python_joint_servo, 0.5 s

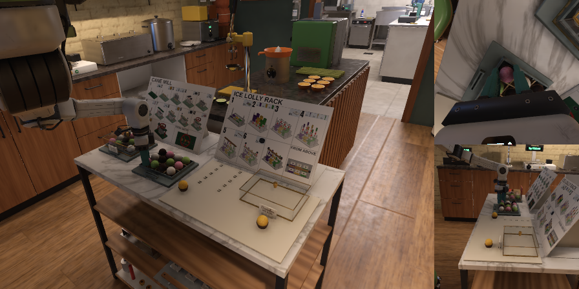R joints -92 65 98 69 -69 -74 48, 664 404 860, 0 0 -100, 49 87 0, 31. Torso joints 547. Base. Camera 279 -555 1450, 55 69 -47, 77 -64 -4
arm.servo_j([-1.600, 1.136, 1.714, 1.201, -1.204, -1.296, 0.830])
arm.gripper.move(0.031)
torso.move(0.547)
base.move(0.000, 0.000, 0.000)

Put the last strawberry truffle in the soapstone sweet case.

arm.servo_j([-1.600, 1.135, 1.715, 1.201, -1.202, -1.295, 0.830])
arm.gripper.move(0.046)
